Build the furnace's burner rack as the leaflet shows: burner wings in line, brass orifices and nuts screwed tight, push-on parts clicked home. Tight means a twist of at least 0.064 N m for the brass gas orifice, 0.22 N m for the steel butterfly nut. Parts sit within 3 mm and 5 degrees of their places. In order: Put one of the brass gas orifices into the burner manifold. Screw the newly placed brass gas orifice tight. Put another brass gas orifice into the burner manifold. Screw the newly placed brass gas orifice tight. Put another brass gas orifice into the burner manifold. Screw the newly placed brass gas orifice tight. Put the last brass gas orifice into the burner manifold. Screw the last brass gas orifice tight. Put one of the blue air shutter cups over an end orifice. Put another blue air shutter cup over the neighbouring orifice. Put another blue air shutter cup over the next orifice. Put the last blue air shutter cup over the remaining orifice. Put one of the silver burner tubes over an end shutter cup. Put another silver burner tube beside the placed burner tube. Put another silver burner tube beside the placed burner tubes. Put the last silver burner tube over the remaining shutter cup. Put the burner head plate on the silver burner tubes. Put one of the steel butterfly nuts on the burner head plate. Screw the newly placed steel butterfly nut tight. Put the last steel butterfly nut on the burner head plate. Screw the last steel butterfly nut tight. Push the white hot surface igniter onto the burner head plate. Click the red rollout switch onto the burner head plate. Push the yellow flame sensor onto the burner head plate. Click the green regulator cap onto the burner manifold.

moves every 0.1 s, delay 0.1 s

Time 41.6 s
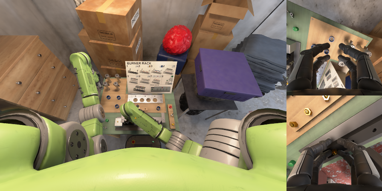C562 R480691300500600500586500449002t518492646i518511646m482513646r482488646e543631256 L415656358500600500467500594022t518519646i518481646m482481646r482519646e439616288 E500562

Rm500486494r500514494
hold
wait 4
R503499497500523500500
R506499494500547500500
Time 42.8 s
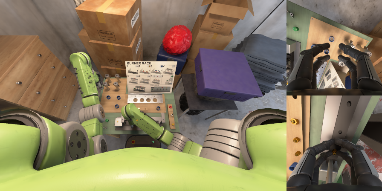C562 R482691297500600500506500400000t518495645i518508645m482513646r482488646e545634253 L415656358500600500467500594022t518519646i518481646m482481646r482519646e439616288 E500562

R499499491500554500500
R497499491500555500500
R496499492500555500500
R495499494500551501500
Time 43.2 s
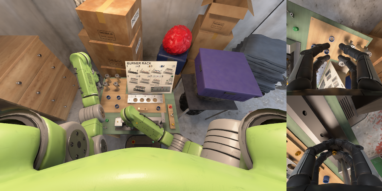C562 R481691293501600500430501428000t518495645i518508645m482513646r482488646e546636253 L415656358500600500467500594022t518519646i518481646m482481646r482519646e439616288 E500562

R496499496500532501500
R499499498500511500500
hold
hold
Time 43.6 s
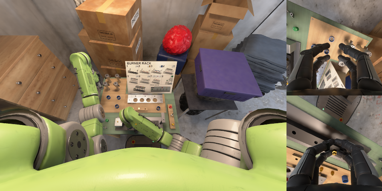C562 R480691293501600500413501451000t518495645i518508645m482513645r482488646e545637253 L415656358500600500467500594022t518519646i518481646m482481646r482519646e439616288 E500562

R500498499500499501500t500501499i500497499m500493497r500507497
R501497500500494501500t501500500i500499500m500499500r500501500
R503496501500476500500t500499500i500501500m500501500r500499500
R506496504500457500500t500498500i500502500m500502500r500499500
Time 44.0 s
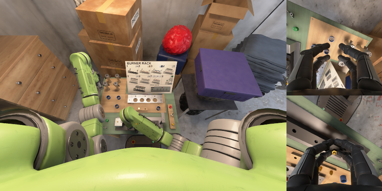C562 R480691293500600500422500437000t519494645i518508645m482513646r482485647e545637253 L415656358500600500467500594022t518519646i518481646m482481646r482519646e439616288 E500562

R506498505500448500500t500498500i500503500m500503500r500499499
R504499506500447500500t500497500i500503500m500503500r500498499
R503500507500447500500t500491501i500506501m500506500r500495500
R502500507501447500500t500491501i500507501m500504500
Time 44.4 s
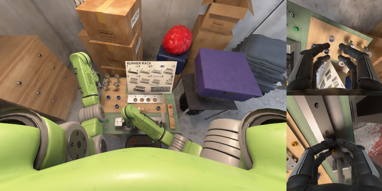C562 R482690296500600499490499400007t519489645i518512645m482517646r482483646e545634253 L415656358500600500467500594022t518519646i518481646m482481646r482519646e439616288 E500562

R500499507501447500500t500493501m500502501r500498501
R498499507500447500500m500499501
R497500506500447500500
R496500505501450500500t500499500i500501500m500499500
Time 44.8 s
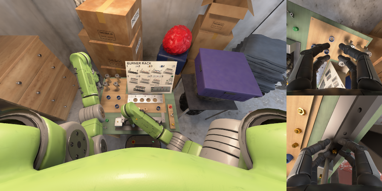C562 R481690299500600500565499424019t519483646i518518646m482519647r482481647e543632255 L415656358500600500467500594022t518519646i518481646m482481646r482519646e439616288 E500562

R497501502501467500500
R499503500500484501500
R500503499500494501500
Re499492501
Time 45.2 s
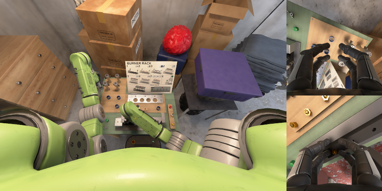C562 R480691300500600500586500449020t519482646i518518646m482518647r482481647e543632256 L415656358500600500467500594022t518519646i518481646m482481646r482519646e439616288 E500562

hold
hold
Rt500508501i500492501m500492500r500499500
Rt500516497i500489498m500485494r500513496
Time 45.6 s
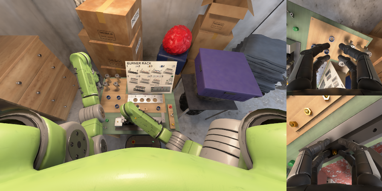C562 R480691300500600500586500449018t519484647i518517647m482517647r482481647e543631256 L415656358500600500467500594022t518519646i518481646m482481646r482519646e439616288 E500562

Rt500514497i500488497m500485494r500515494
Ri500490496m500485493r500515494
Rr500514494
R500498500r500514494
hold
Rm500485493
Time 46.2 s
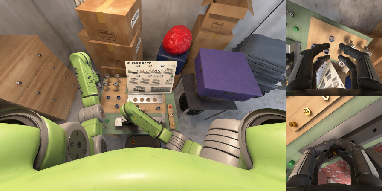C562 R480692300500600500586500449000t519495645i518508645m482512645r482488645e543631255 L415656358500600500467500594022t518519646i518481646m482481646r482519646e439616288 E500562

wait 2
R503498497500524500500
R506499495500547500500
R506499493500555500500
R504498492500556500500
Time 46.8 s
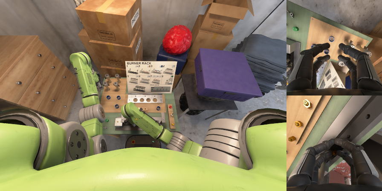C562 R481692299500600500547500412000t519495645i518508645m482513645r482488645e545633254 L415656358500600500467500594022t518519646i518481646m482481646r482519646e439616288 E500562

R503498491500556500500
R501499491500555500500
R499499491500555501500
R498499491500555501500
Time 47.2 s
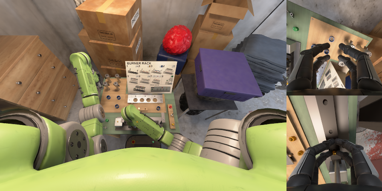C562 R482692295500600501465501406000t519495645i518508645m482512645r482488645e546635253 L415656358500600500467500594022t518519646i518481646m482481646r482519646e439616288 E500562

R496499492500555500500
R495499494499552500500
R497499496500532500500
R499498498500511500500
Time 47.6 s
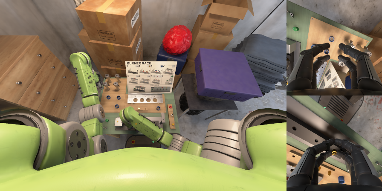C562 R480692293501600500414501450000t519495645i518508645m482512645r482487645e545637253 L415656358500600500467500594022t518519646i518481646m482481646r482519646e439616288 E500562

hold
hold
R501498499500498501500t500502500i500496499m500489495r500510496
R502497500500494501500t500501500i500499500m500496499r500504499
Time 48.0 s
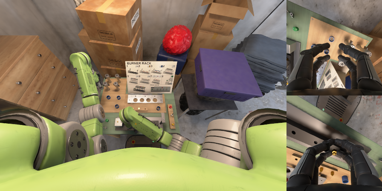C562 R480692293500600500413500450000t519495645i518508645m482512645r482487645e545637253 L415656358500600500467500594022t518519646i518481646m482481646r482519646e439616288 E500562

R504496501501476500500t500499500i500501500m500501500r500499500
R506495503501457500500i500501500m500501500r500499500
R506497505500449500500t500498499i500502499m500502499r500498499
R505499507500447500500t500497500i500503500m500502500
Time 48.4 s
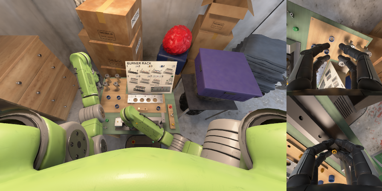C562 R481690295500600500452500413000t519494645i518509645m482514646r482486645e546636253 L415656358500600500467500594022t518519646i518481646m482481646r482519646e439616288 E500562

R503500507500447500500t500492500i500506500m500505500r500495500
R501500507500447500500t500491501i500506501m500506501r500495501
R500500507500447500500t500492501i500506501m500504501r500497501
R498500506501447500500m500501501r500500501
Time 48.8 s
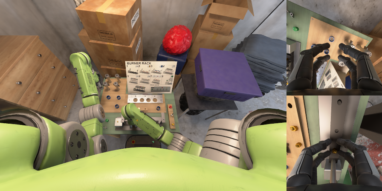C562 R482690298500600499530499404016t519484645i518516646m482519646r482481646e545633254 L415656358500600500467500594022t518519646i518481646m482481646r482519646e439616288 E500562

R497499506501446500500t500498501m500499500
R496500505500450500500t500499501
R497502503500466500500m500499500
R499503500500485500500
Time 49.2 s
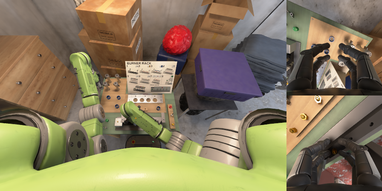C562 R480691300501600500584499445020t519482647i518518646m482519646r482482646e542632256 L415656358500600500467500594022t518519646i518481646m482481646r482519646e439616288 E500562

R500502499500495501500
hold
R501499499501500500500
hold
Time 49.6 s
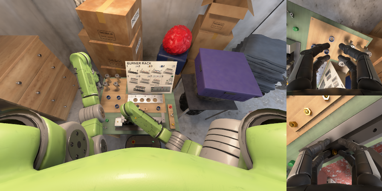C562 R480691300500600500586500449020t519482647i518518646m482518646r482482646e543632256 L415656358500600500467500594022t518519646i518481646m482481646r482519646e439616288 E500562

hold
Rt500509500i500493501m500492500r500508500
Rt500516497i500489498m500486495r500514495
Ri500488497m500485494r500515494
Ri500490497m500485494r500514494
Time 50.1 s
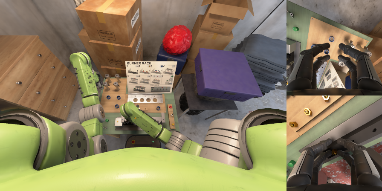C562 R480691300500600500586500449001t519494645i518510646m482513646r482487645e543632256 L415656358500600500467500594022t518519646i518481646m482481646r482519646e439616288 E500562

Rm500486494r500514494
Ri500494498
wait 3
R503499497500523500500
R506499495500547500500
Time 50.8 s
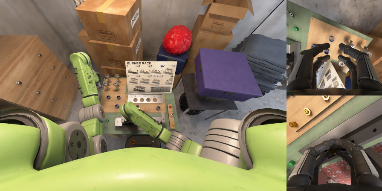C562 R480691300501600500578500438000t519495645i518508645m482513646r482488645e543632255 L415656358500600500467500594022t518519646i518481646m482481646r482519646e439616288 E500562

R506499493500554501500
R504500492500555501500
R502499491500555500500
R501499491500555500500
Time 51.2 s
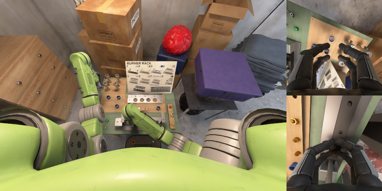C562 R482691297500600500507500400000t519495645i518508645m482513646r482488645e545635253 L415656358500600500467500594022t518519646i518481646m482481646r482519646e438616288 E500562

R499500491500555500500
R497499491500555500500
R496499492499555500500
R495499494499552500500
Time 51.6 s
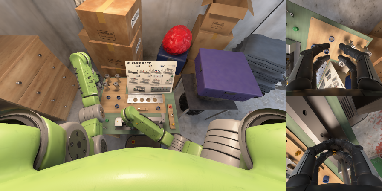C562 R481692293500600500430500428000t519495645i518508645m482513646r482488645e546637253 L415656358500600500467500594022t518519646i518481646m482481646r482519646e438616288 E500562

R496499496500532500500
Re501493499
hold
hold
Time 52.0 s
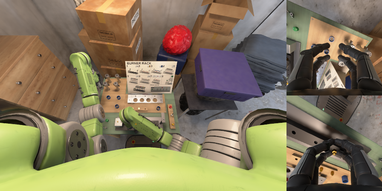C562 R480692293501600500413501451000t519495645i518508645m482512645r482488645e545637253 L415656358500600500467500594022t518519646i518481646m482481646r482519646e438616288 E500562

Rt500502499i500496498m500490496r500511496
R501498500500495500500t500501500i500499500m500496499r500504499
R503496502500476500500t500499500i500501500m500501500r500499500
R505496504500457501500t500499500i500501500m500501500
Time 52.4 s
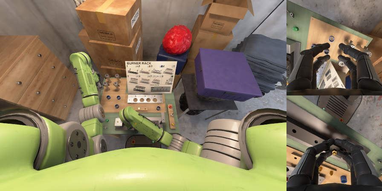C562 R480691293500600500422500438000t519494645i518508646m482513646r482486646e545636253 L415656358500600500467500594022t518519646i518481646m482481646r482519646e439616288 E500562

R506497505500448501500t500498500i500502500m500502500r500499500
R505499506500447500500t500497500i500503500m500503500r500498500
R503500507501447500500t500492500i500507500m500506500r500494500
R502500507501447500500t500491500i500507500m500506500
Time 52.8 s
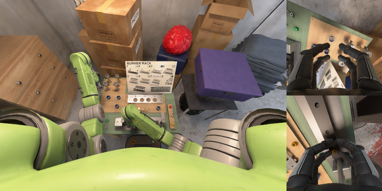C562 R482690296500600500490500401006t519490645i518512646m482517646r482483646e546634253 L415656358500600500467500594022t518519646i518481646m482481646r482519646e439616288 E500562

R500500507500447499500t500492501i500506501
R498499507500447500500m500501501r500500501
R496499506500447500500i500502501m500498501r500502501
R496500504501450500500
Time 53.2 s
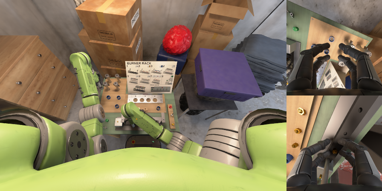C562 R481690300500600499565499424019t519482646i518518646m482520647r482481647e543632255 L415656358500600500467500594022t518519646i518481646m482481646r482519646e439616288 E500562

R497502502501466501500r500501500
R499503500500484501500t500499500
R501502499500495500500
R501501500
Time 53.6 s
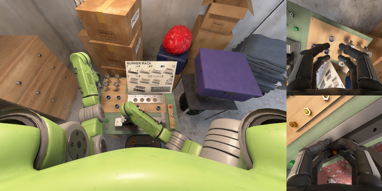C562 R480691300500600500586500449020t519482646i518518647m482518647r482482647e543631256 L415656358500600500467500594022t518519646i518481646m482481646r482519646e439616288 E500562

hold
hold
R501499499
R501498499
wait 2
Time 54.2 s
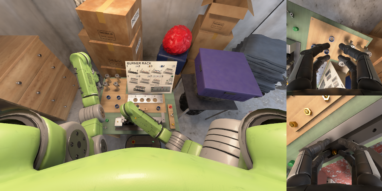C562 R480691300500600500586500449021t519481646i518518647m482518647r482482647e543631256 L415656358500600500467500594022t518519646i518481646m482481646r482519646e439616288 E500562

hold
Rt500516497i500489497m500486495r500514495
Rm500485494r500515494
Rt500512498i500489497m500486494r500514494
Ri500492498m500486493r500514493
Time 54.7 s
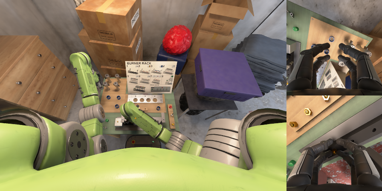C562 R480691300500600500586500449000t519495644i518509644m482513645r482488645e543631256 L415656358500600500467500594022t518519646i518481646m482481646r482519646e439616288 E500562

hold
Rm500486494
hold
Rr500513494
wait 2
R503499498500517500500
R505499496500533500500
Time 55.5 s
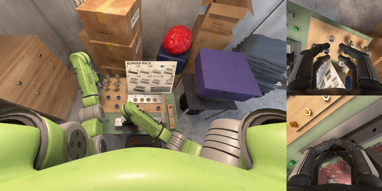C562 R480691300500600500584500446000t519495645i518507645m482513645r482488644e543632255 L415656358500600500467500594022t518519646i518481646m482481646r482519646e439616288 E500562

R505500495500539500500
R504500494500539500500
R503499494500539500500
R503500494500538500500
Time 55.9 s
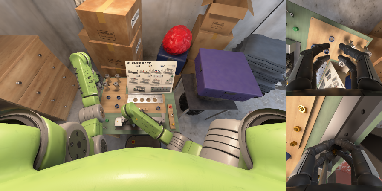C562 R481691298500600500540500409000t519495645i518507645m482513645r482488644e545634254 L415656358500600500467500594022t518519646i518481646m482481646r482519646e439616288 E500562

R502500494500534500500
R501500495500529500500
R500500495500524500500
R500500496500519500500
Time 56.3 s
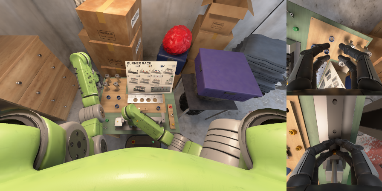C562 R482691296500600500493500400000t519495645i518507645m482513645r482488644e546635253 L415656358500600500467500594022t518519646i518481646m482481646r482519646e439616288 E500562

R500500498500511500500
hold
R501500499
hold
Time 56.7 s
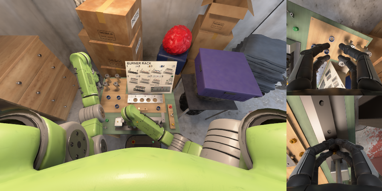C562 R482691296500600500480500402000t519495645i518507645m482513645r482488644e546635253 L415656358500600500467500594022t518519646i518481646m482481646r482519646e439616288 E500562

hold
hold
Rt500501499i500497499m500493497r500507497 L508502496500497500500
R501498499t500501500i500499500m500499500r500501500 L517506491500492500500
R501491499t500499500i500501500m500501500r500499500e500501500 L529511486500487500500e513509482
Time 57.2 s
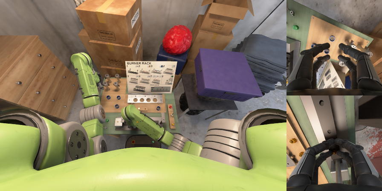C562 R482691296500600500480500402000t519494645i518508645m482514645r482487644e546635253 L419658357500600500461500592022t518519646i518481646m482481646r482519646e440618286 E500562

R503482500t500498500i500502500m500501500r500499500e499496501 L539516482500483500500
R512471506500504500500t500495500i500504500m500503500r500496500e502491500 L544518479500480500500
R523466513500508500500t500490501i500508501m500507501r500492501 L545519478500479500500
R534473519500512500500t500490501i500508501r500493502 L545520478500479500500
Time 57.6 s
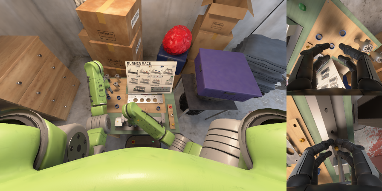C562 R487680299500600500474500403008t519489645i518512645m482517645r482484645e547633253 L436666349499600501437499578022t518519646i518481646m482481646r482519646e447626275 E500562

R542482524500515500500t500493501i500506501m500503501r500496502 L545520479499479499500
R545488527500516499500i500504501m500500501r500500501 L545520479499479499500
R546491528500517499500 L545519479500479499500
R546493528500517499500t500499500 L545519478500479499500
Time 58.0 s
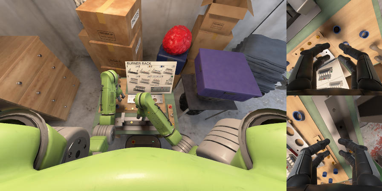C562 R505674310499600500452499412021t519482646i518518647m482520647r482480646e550631250 L456675339499600501416499554022t518519646i518481646m482481646r482519646e452634265 E500562

R547493527500517499500 L545519478500479499500
R547493527500517499500 L544519479500479499500
R547493528501517499500 L544519479500479499500
R547493528501517498500 L543519480500480499500
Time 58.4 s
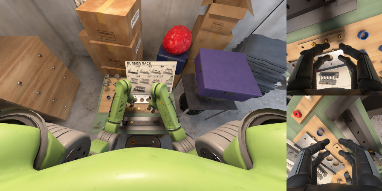C562 R526671322499600500431499428022t519481646i518519647m482519647r482481646e549629252 L476684330499600501403499524022t518519646i518481646m482481646r482519646e453639259 E500562

R547492528500517498500 L539517482500481499500
R547492528500517499500 L529513486500486499500
R547492528501517499500 L520508491500491498500
R545492526501516499500 L512504494500494498500
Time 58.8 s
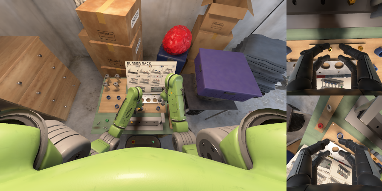C562 R546668335499600500415499447022t519481646i518519647m482519647r482481646e549627261 L489690324499600500400499503022t518519646i518481646m482481646r482519646e454641257 E500562

R541493524501515499500 L506502496500496499500
R532494519500512499500
R522496512500508499500e505493514 L501500499e500501501
R513497507501505499500
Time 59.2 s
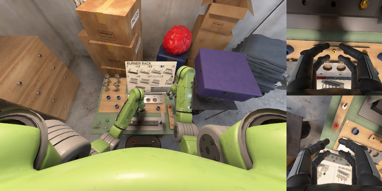C562 R560666343499600499407499463022t519481646i518519647m482519647r482481646e552624270 L491691323500600500400500499022t518519646i518481646m482481646r482519646e454642256 E500562

R507498503
R502499501500501499500 L499499499
R500499500
hold
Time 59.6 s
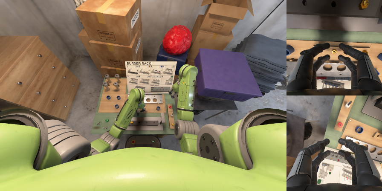C562 R562666344500600500406500466022t519481646i518519647m482519647r482481646e552624271 L491690323500600500400500499022t518519646i518481646m482481646r482519646e454642257 E500562

hold
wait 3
R498500498
hold
R499499499
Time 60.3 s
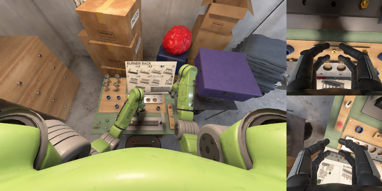C562 R562666344500600500406500466022t519481646i518519647m482519647r482481646e552624271 L491690323500600500400500499022t518519646i518481646m482481646r482519646e454642257 E500562

hold
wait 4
L499506498500501500500e500508501
L499512498500502500500
L500512498
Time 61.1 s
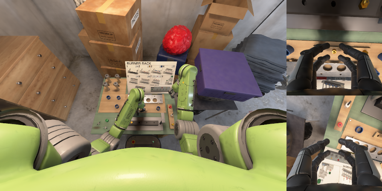C562 R562664344500600500406500466022t519481646i518519647m482519647r482481646e552623271 L490691323500600500400500500022t518519646i518481646m482481646r482519646e454643256 E500562

L500510499
L499509499
L499506499
L500503499500500500500
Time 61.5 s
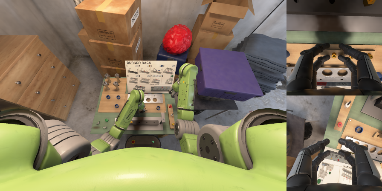C562 R562664344500600500406500466022t519481646i518519647m482519647r482481646e552623271 L491695323500600500400500501022t518519646i518481646m482481646r482519646e453643256 E500562

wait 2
L499499499
Lt500498500i500502500m500502500r500498500
Lt500496500i500504500m500504500r500496500
L500499499
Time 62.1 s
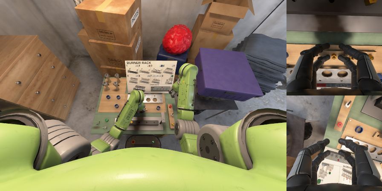C562 R562664344500600500406500466022t519481646i518519647m482519647r482481646e552623271 L491695323500600500400500501020t518518646i518482646m482482646r482518646e453643256 E500562

Lt500496500i500504500m500504500r500496500
Lt500498500i500504499m500504499r500496499
Lt500491497i500514495m500514495r500486495
Lt500499500i500502500m500502500r500498500
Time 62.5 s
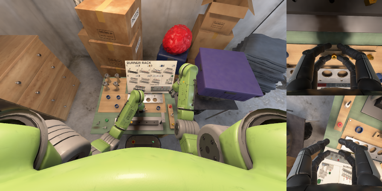C562 R562664344500600500406500466022t519481646i518519647m482519647r482481646e552623271 L491695323500600500400500501010t518513646i518487646m482486646r482514646e453643256 E500562

Lt500495498i500508497m500511496r500489496
Lt500492496i500512494m500518491r500482491
Lt500503501i500495502m500501500r500500501
Lt500505503m500500501
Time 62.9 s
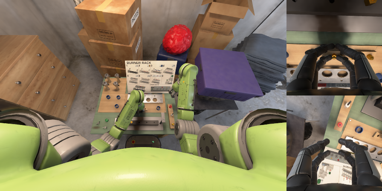C562 R562664344500600500406500466022t519481646i518519647m482519647r482481646e552623271 L491695323500600500400500501000t518508644i518495643m482488646r482512646e453643256 E500562

hold
L499498499
L500491499r500498499
L502483497500503500500
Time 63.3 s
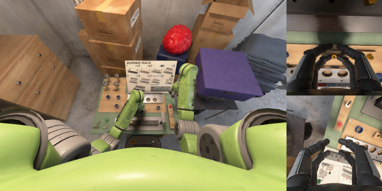C562 R562664344500600500406500466022t519481646i518519647m482519647r482481646e552623271 L490695323500600500400500501009t518513647i518488646m482486647r482514648e453643256 E500562

L510476489500516500500m500502500
L519472479500530500500r500498499
L527477472500540500500m500503499
L531485468500546500500r500497499
